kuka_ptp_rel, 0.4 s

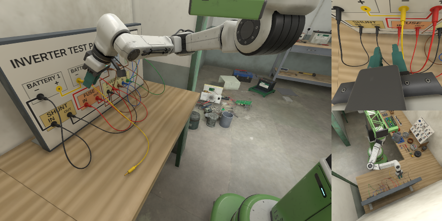R joints 47 74 -93 129 43 -85 69, 862 99 263, 56 12 -82, 21 -98 0, 24. Torso joints 531. Base. Camera 388 475 518, 31 -76 -57, -91 -41 5

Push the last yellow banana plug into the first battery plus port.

PTP_REL {A1 3.08, A2 -4.65, A3 -10.89, A4 6.90, A5 -8.00, A6 5.81, A7 -6.35}
SET_torso({t1 -1.1})
